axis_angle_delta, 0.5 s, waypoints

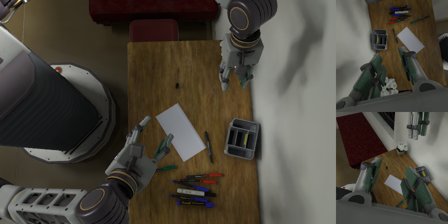R 563 238 454, -19 73 -66, 98 9 -19, 56. L 610 498 390, 28 -23 -93, -64 -77 0, 40. Camera 622 215 1150, -10 12 -99, 73 68 1

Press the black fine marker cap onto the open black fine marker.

right position: -2.6 14.2 1.1; rotation: 0.94 0.10 0.31 7.7
left position: 8.0 -6.3 1.3; rotation: 0.64 0.76 0.10 8.9
